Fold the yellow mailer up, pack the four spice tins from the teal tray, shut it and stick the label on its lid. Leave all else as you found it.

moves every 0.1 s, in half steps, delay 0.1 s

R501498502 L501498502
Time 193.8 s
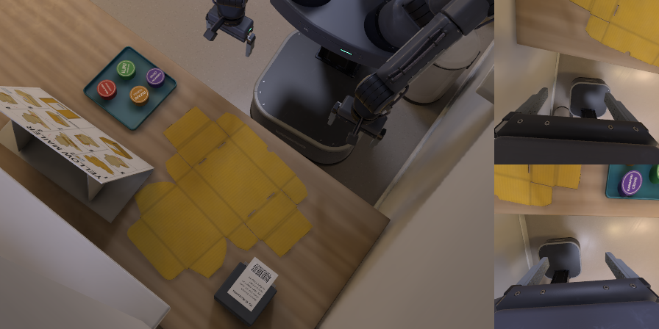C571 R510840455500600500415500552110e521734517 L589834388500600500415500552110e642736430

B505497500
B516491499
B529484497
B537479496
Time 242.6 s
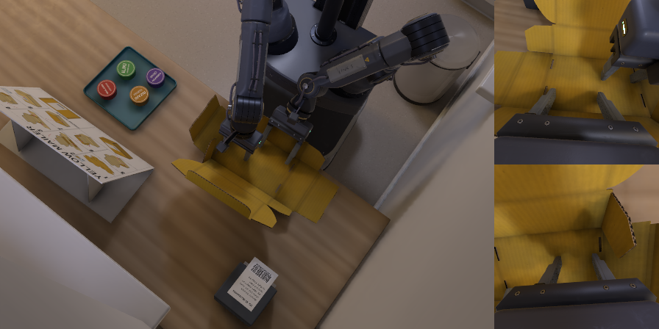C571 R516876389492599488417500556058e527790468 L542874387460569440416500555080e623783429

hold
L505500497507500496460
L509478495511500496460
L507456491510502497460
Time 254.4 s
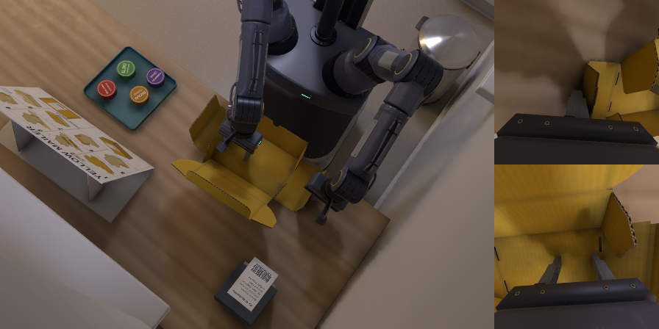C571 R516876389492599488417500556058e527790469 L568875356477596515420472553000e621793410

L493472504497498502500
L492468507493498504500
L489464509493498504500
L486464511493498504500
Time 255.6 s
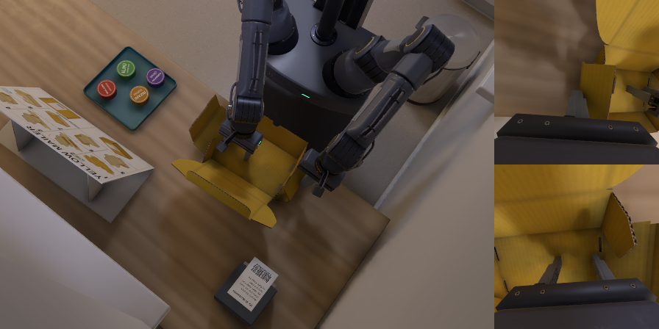C571 R516876389492599488417500556058e527790468 L560861362472596493418480553000e626786422

L459512517486500497500
L461516516487500498500
L473520509
hold
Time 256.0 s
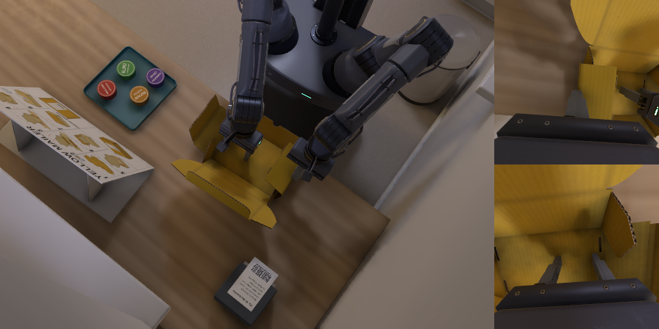C571 R516876389492599487417500556058e527790468 L554859366474595484417487555000e625784425

L492528495499498498500
R499524503
L494528494
L499528491499500498520
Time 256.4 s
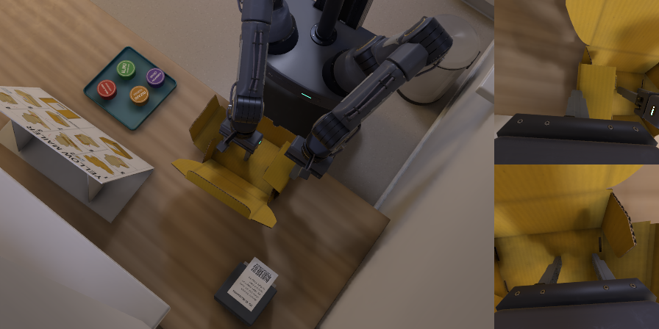C571 R516876389492599487417500556058e527790468 L553859366474595484417487555000e624784426

L516536476503500501500
L536542460505498504540
L547544451504498507540
R499516503503498498540 L541540452505500509536
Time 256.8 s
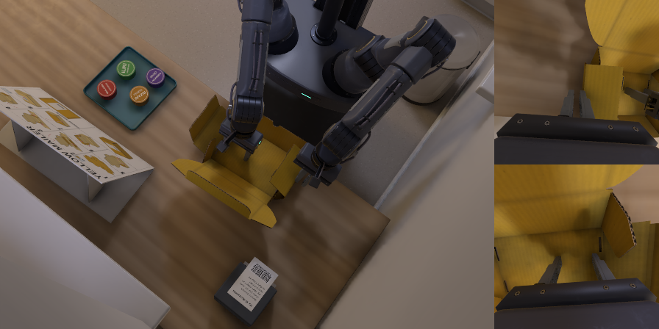C571 R516876389492599487417500556058e527790468 L560861361472595486418483554017e626785425

R499474503503490498540 L536522455506500510500
R499426503503480498540 L530500464507498512500
R499400505502464499540 L517464482506498510500
R500410512504448500529 L500444500507500508500
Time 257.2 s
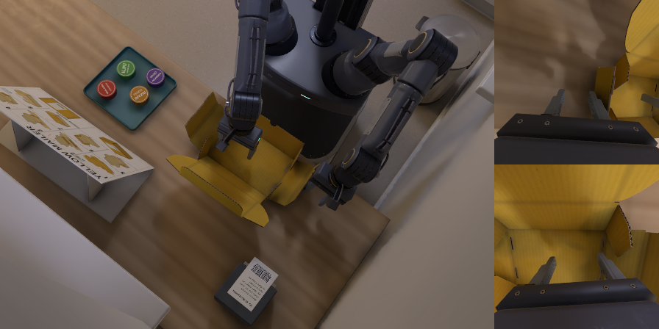C571 R515866389494599489411500547088e525789471 L567863352464593492420473553046e629787421

R494436513504444500500 L493460504505500504500
R488456512504444500500
R488468514504442500500
R487478517503442501500
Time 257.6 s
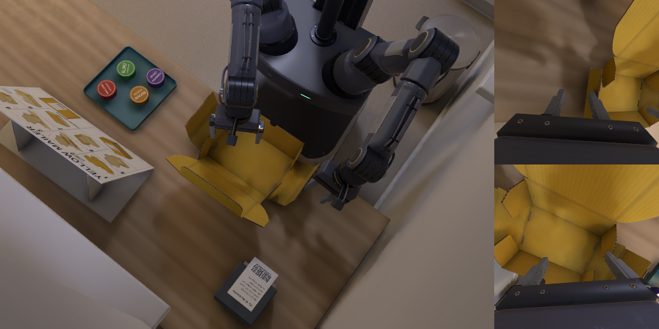C571 R514853391499600491400499506109e520788474 L567856353461592495421469552046e629787421

R484486516502442499500e485498509
R483490517502444499500e484500508
R483492517501442502500
R483494517501440502500
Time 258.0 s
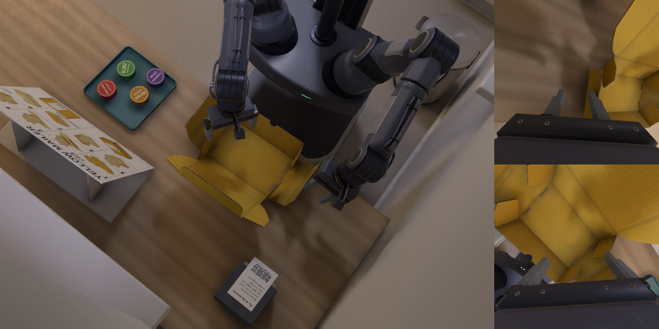C571 R511850394503600492407500462109e516787477 L567856353461592495420469552046e629786421

R483496517502442499500
R481500519502444499500
R484514516500448500500
R486528515500454500500
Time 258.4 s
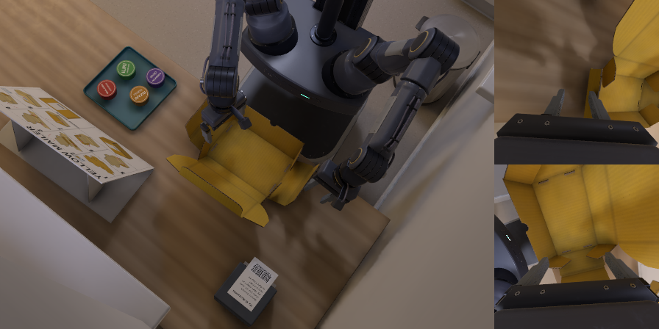C571 R507849398505600495432500427109e511788478 L567856353461592495420469552046e629786421

R492522510501474502500
hold
hold
hold
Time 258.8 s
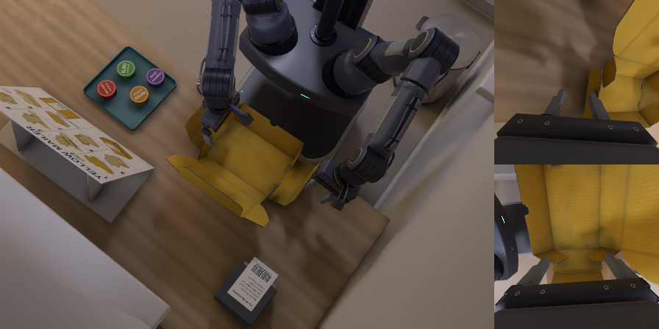C571 R505853399505600496445500417109e509788479 L567856353461592495420469552046e629786421

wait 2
R499500503 L501500502
hold
R500500504
hold
R499500503
hold
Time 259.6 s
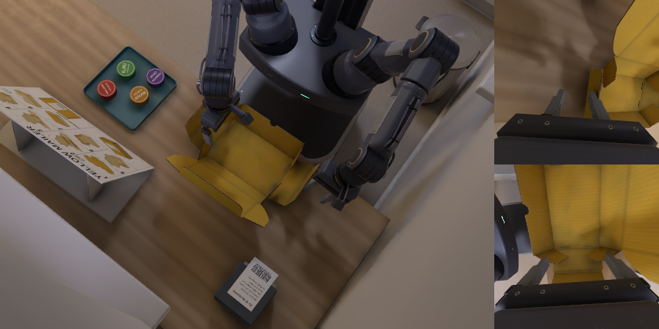C571 R505853399505600496445500417109e509788479 L567857353461592495420469552046e629786421

R498504504
R494514506499502498500
R492522510499504498500
R490524511500506500500
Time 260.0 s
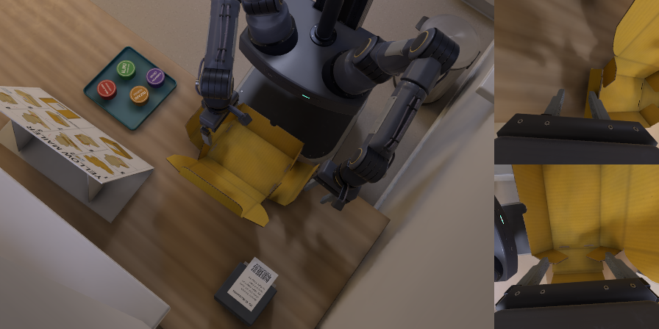C571 R504856400506600496444500417109e509788480 L567857353461592495420469552046e629786421

R492518507500506500489
R498512504
R503512501500500500469 L501500502
R506512499
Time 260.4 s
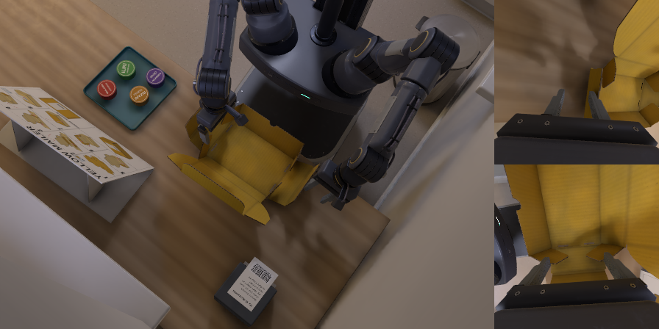C571 R503858401506600495441500419097e508788481 L567857353461592495420469552046e629786421

R506510499502498499470
R506510499
R504510500500500500477
R506512499
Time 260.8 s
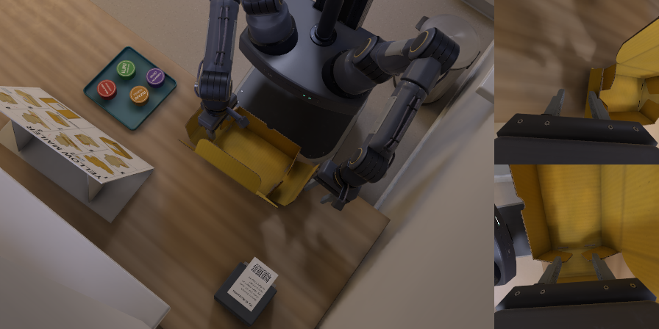C571 R504860400506600496442500419053e508788480 L567857353461592495420469552046e629787421

R506510499500500500479
R506512499
R506512499500500500483
R506516499
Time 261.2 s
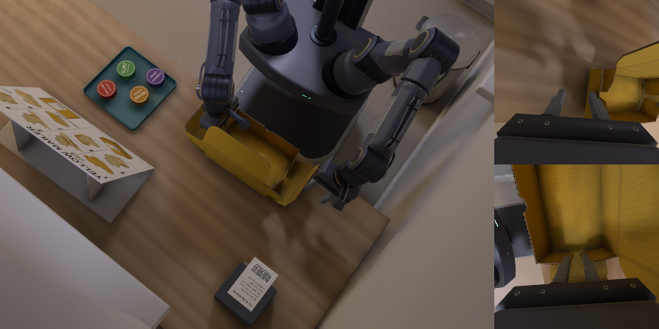C571 R505862400505600496441500419018e508788479 L567857353461592495420469552046e629786421

R503512498
hold
hold
hold
L490504495500506500500
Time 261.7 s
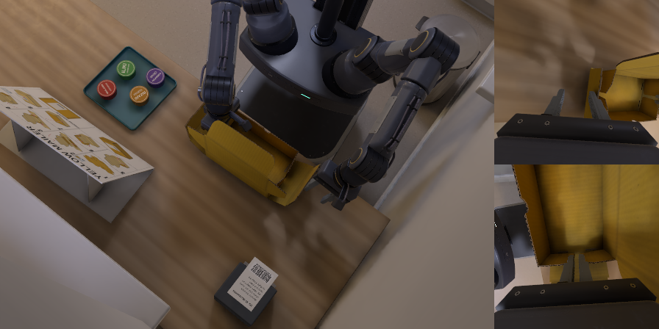C571 R505863399505600496441500419008e509789478 L567857353461592495420469552046e629786421

L478506490500510500500
L471496501
L467482520
L463480527498500501500
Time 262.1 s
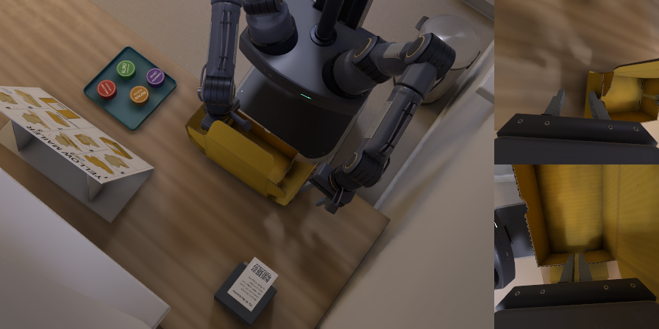C571 R505863399505600496441500419008e509789478 L563857352461592497423469556046e627788419

L460490531
L459496529
L459502529
L459508529498500501500
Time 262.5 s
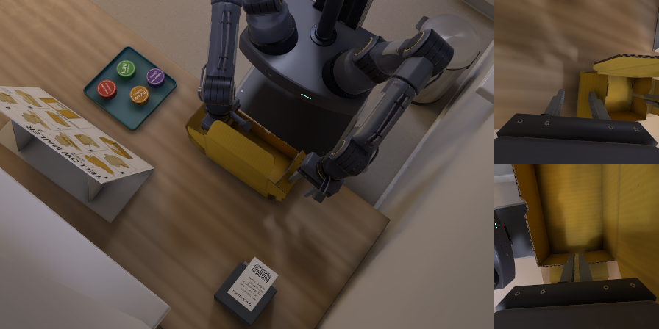C571 R505863399505600496441500419008e509789478 L555855358461592496423469556046e625787420

L460512526497500502500
L465514523497498502500
L472516519495498503500
L474520515490498506500
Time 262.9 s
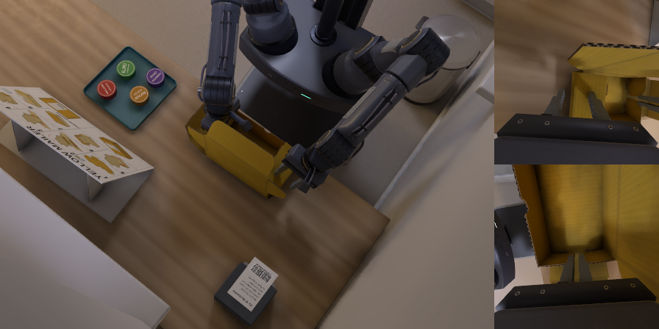C571 R505863399505600496441500419008e509789478 L546857363460591494423469556046e623786421

L478522511484496505500
L485526502476492503500
L491526496469492502500
L493528492463492501500
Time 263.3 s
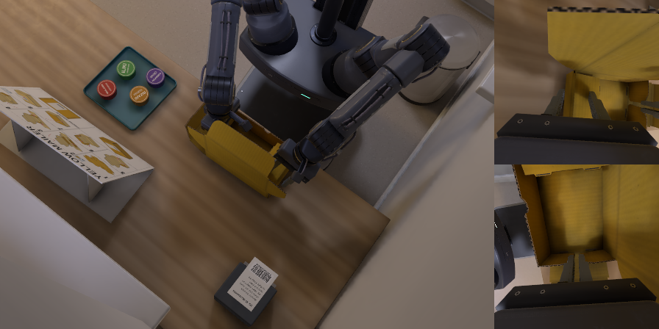C571 R505863399505600496441500419008e509789478 L542862365457588482422473557046e623785424

L495526491463494501483
L500518493469496500500
L504510495480498498500
L504508495484498496500
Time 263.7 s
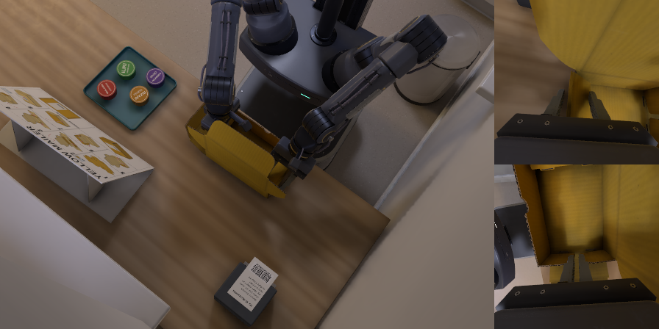C571 R505863399505600496441500419008e509789478 L540867363457580459420487558047e621783428

L506508494484500496500
L505506497487500498500
L505504497492500498500
L505502497492500495478
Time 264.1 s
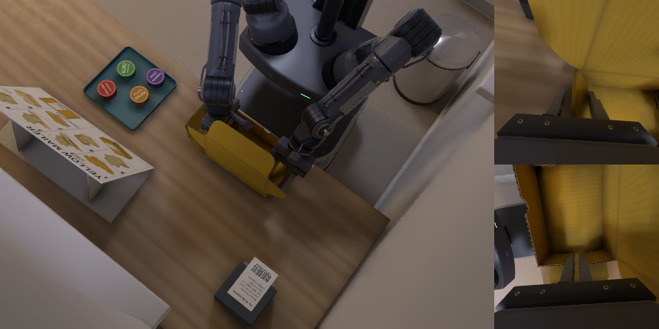C571 R505863399505600496441500419008e509789478 L541869362459576450419495559036e618782431

L507502496492498495500
L505510497
L506520499
L504526500
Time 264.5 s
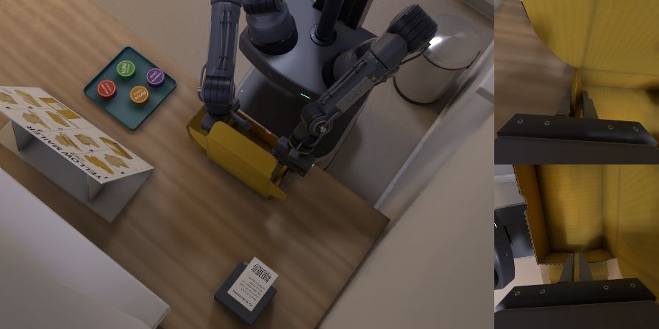C571 R505863399505600496441500419009e509789478 L542869362460574446419500559018e616781433

L504528500
L504526500
L503522498500500500492
L503520498498502501484
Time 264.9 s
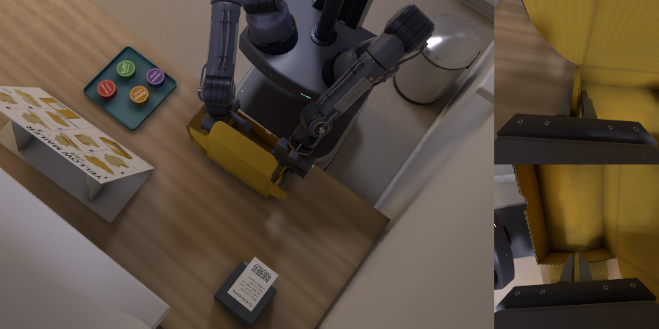C571 R505863399505600496441499419008e509789478 L542872362461575446419500558016e614781433

hold
hold
hold
hold
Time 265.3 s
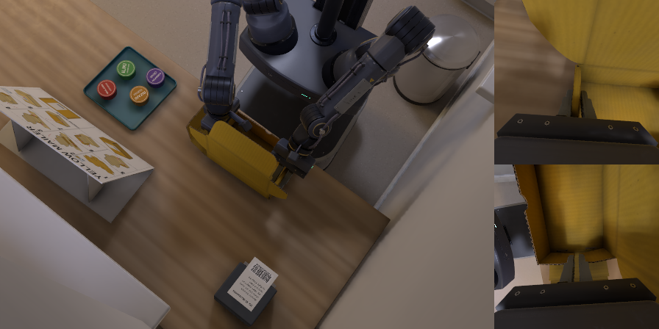C571 R505863399505600496441500419008e509789478 L542872362462576447419500558014e614782432

hold
R501506502
hold
hold
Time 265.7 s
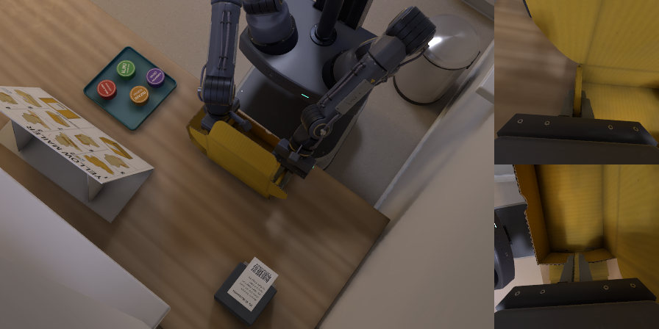C571 R505863399505600496441500419008e509789478 L543872362462576447419500558009e615782432

L497518499
L497520499497502502510
L497522499496502500507
L499524498492502498500
L501528497490502495500
R501504502 L502528496488500491500
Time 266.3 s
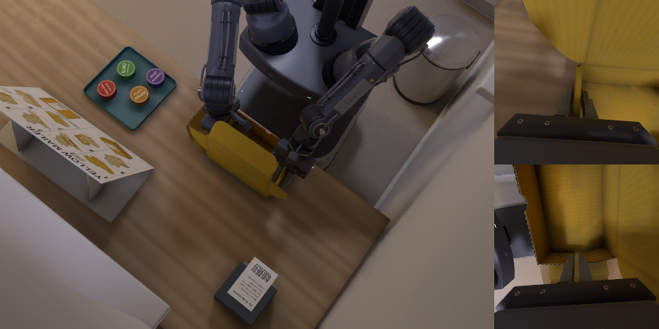C571 R505863399505600496441499419008e509789478 L543873362462576447420502559019e614782432

R501492502 L501526497487498494500
R501474502499502498537 L495524499
R499444510488512491500 L488524500488506500500
R490424518477526486500 L481522504
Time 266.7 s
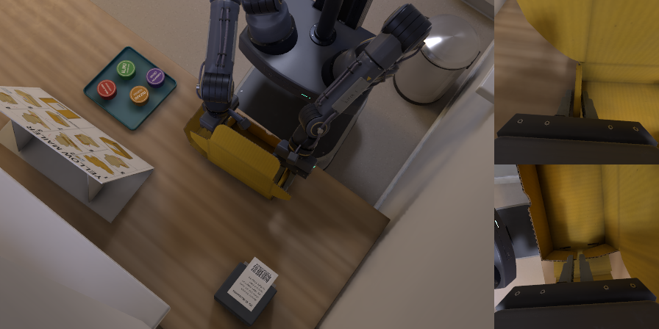C571 R505859400507600494440499420010e508788479 L545873361468577445417506556018e613781433

R483432522476538484500 L481516504491508505500
R483448522482544485500 L481508504495508510500
R477462523489550486500 L482506501
R470474525496550486500 L492506495
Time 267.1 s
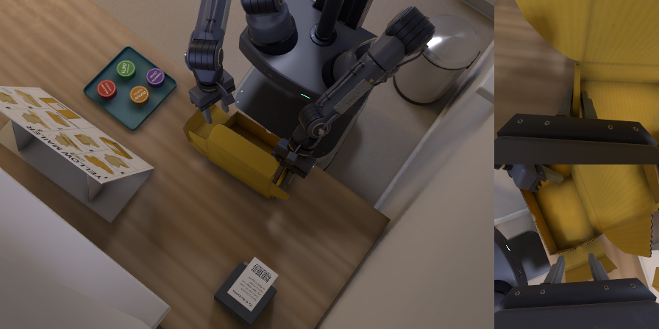C571 R502846404513596475419496442046e507784494 L543873362465577448419503559016e614782432

R461482524501550486500
R458488523503552486500
R458496523503552486500 L496510493493498504500
R460502522503550486500
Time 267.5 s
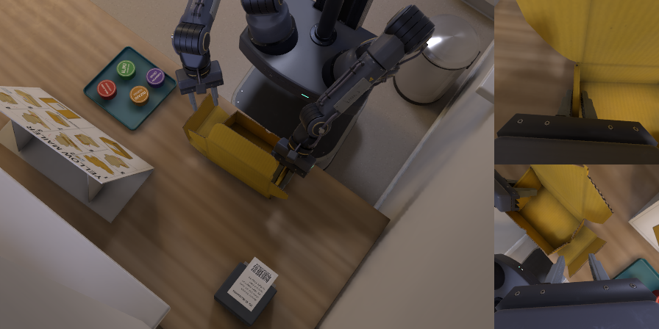C571 R493842410513595471403506478046e507783501 L543872362464576446420503559016e614782433

R457510521502550485500
R455516518500552484500 L497512495
R453522519500552484500
R455526518500550484500
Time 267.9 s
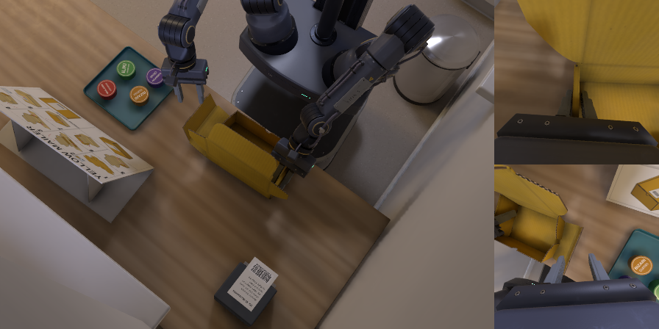C571 R483845414512594467403518517046e506782505 L543872362463576446420503559016e614781433

R455526518500550484500
R456534517500550484500
R475558508498536489500
R493578500499522494500
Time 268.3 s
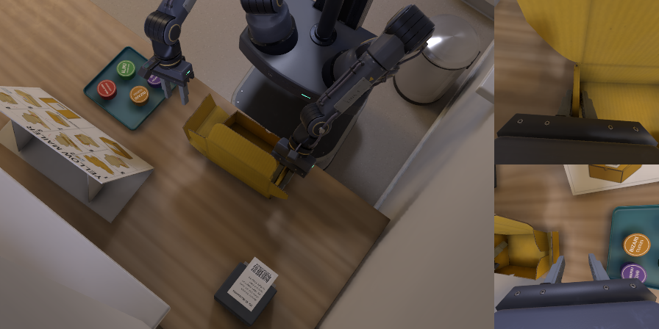C571 R474852417510592463419529550046e505783506 L543872362463576446420503559016e614781433

R501554497501512497500
R502518499
hold
hold
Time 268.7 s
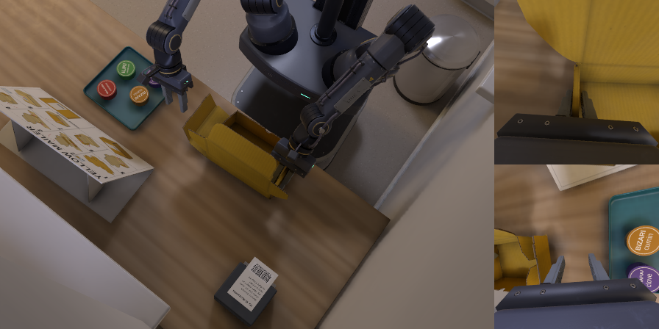C571 R473862417509592462423531556046e504783504 L543872362463576446420503559016e614781433

hold
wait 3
L500508496498494504496
L501506495500490507483
L501504495
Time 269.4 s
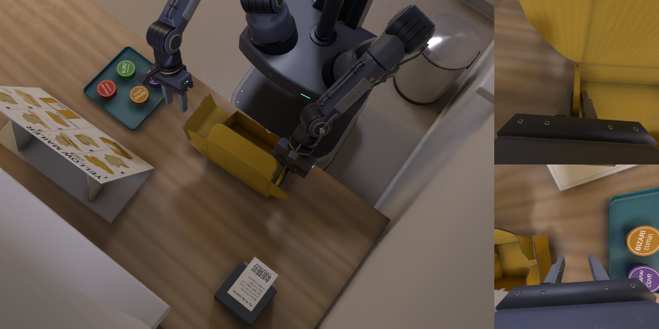C571 R473862417509592462423531556046e504783504 L543872362463576447419502559016e615781433

hold
R502498499
L501506497
hold
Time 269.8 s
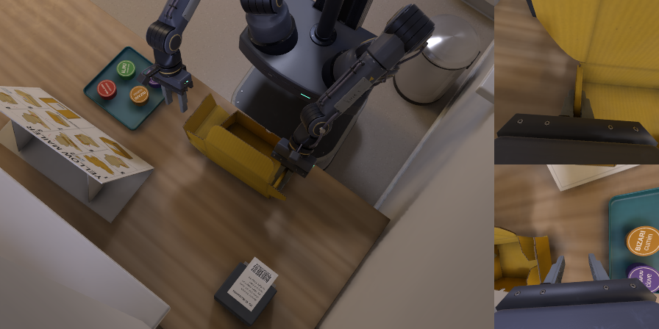C571 R473862417509592462423531556046e504783504 L543872362463576446417500556009e614781433

R501500502
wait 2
L499514498
L499520498497500502510
L498524497496500500508
L500526496495500499500
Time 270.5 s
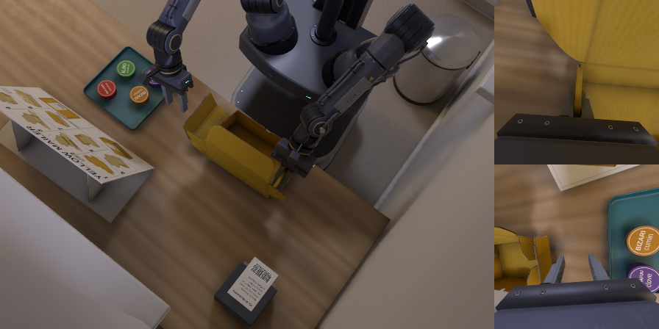C571 R474862417509592462423531556046e504783504 L543872362463576446418500557009e614781433

L501526495490500495500
L503526493485498490500
L503524493
L495524496
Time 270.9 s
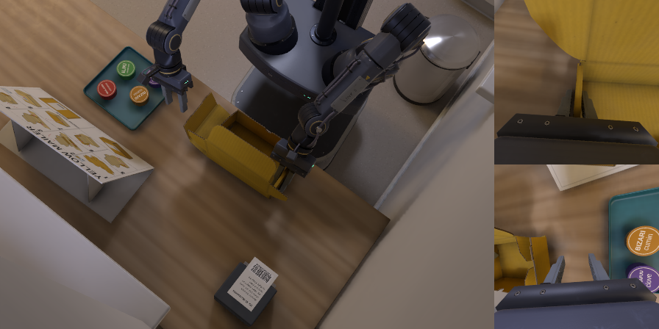C571 R473862417509592462423531556046e504783504 L544873362468577444417506556017e612781434

hold
L492522498
L490516499492504507500
L488508500495504510500
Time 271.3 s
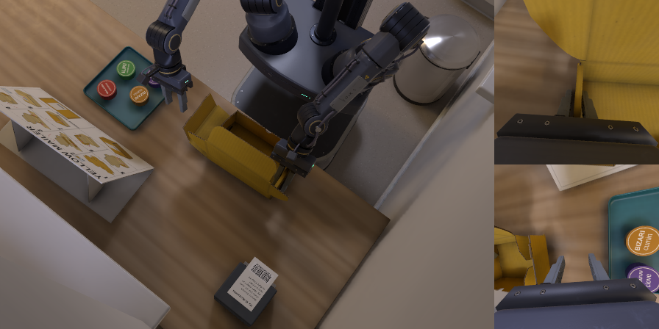C571 R473862417509592462423531556046e504783504 L545873362469577445417506555017e612781434

L490504499
hold
L499508491491500505500
hold
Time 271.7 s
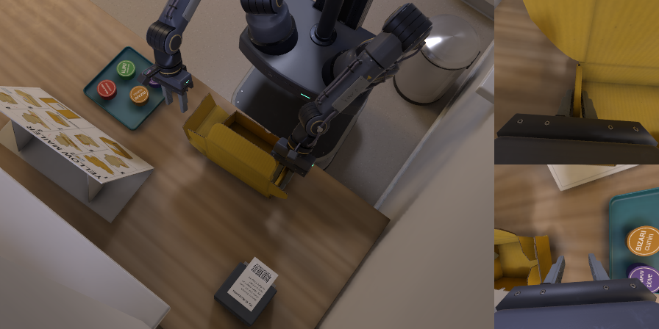C571 R474862417509592462423531556046e504783504 L543873362466576445418503557017e613781434

hold
L500510493
R503500498
R514500485500498500500
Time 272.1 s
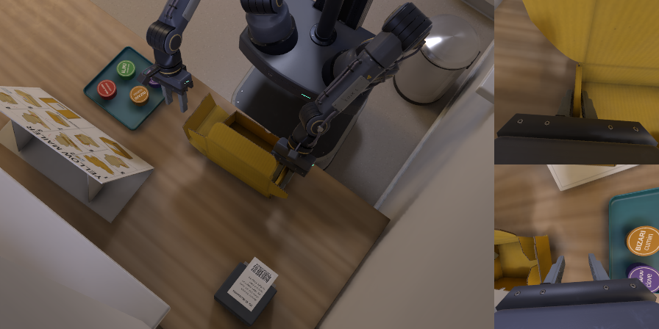C571 R473862417509592462423531556046e504783504 L543872362465576445418503557017e613781434

R525500471500496500500e507500477
R530494468500496500500
R529486471500496500500
R531478474
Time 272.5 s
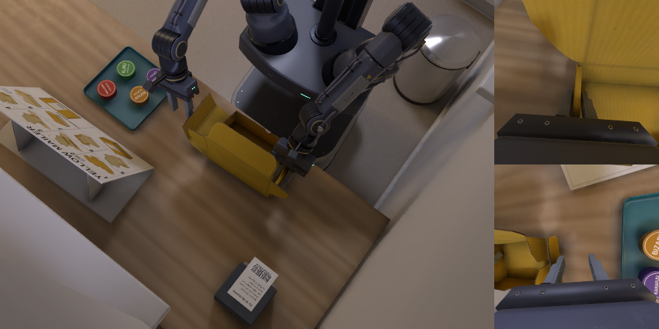C571 R478861411510592462422531554046e505783501 L543872362464576445418503557017e613781434

R532474479
R534476479
R535482477
R538488475
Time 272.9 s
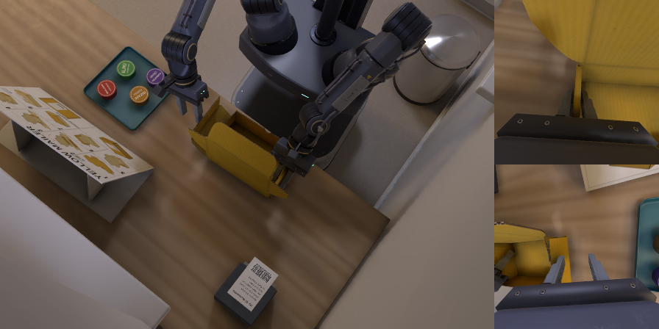C571 R485856406510592462421531554045e507783499 L543872362464576445418503557017e613781434

R538492475
R538498475498500501500
R537504473
R536510474498500501500
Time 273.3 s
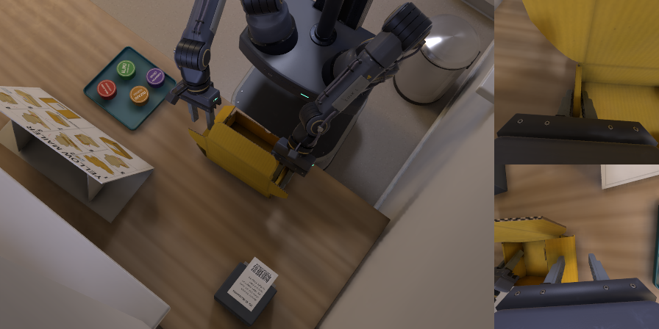C571 R493855400510592462421531554046e509783496 L543872362464576445418503557017e613781434

R536512474497502502500
R531514477497502502500
R525518480495502503500
R521522480492502507500
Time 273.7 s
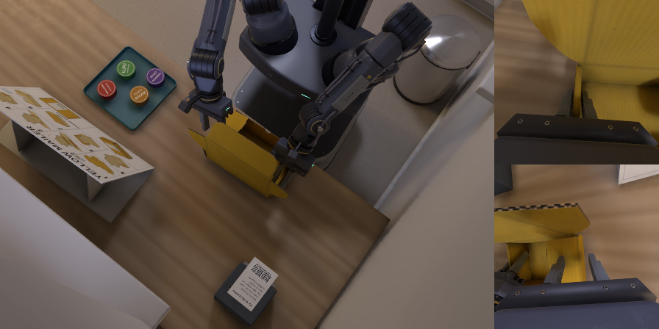C571 R501857395508591460421531554046e511783493 L543872362464576445418503557017e613781434

R515524482489504513500
R507526484488508523500
R500528488488508531500
R497528490487506533500
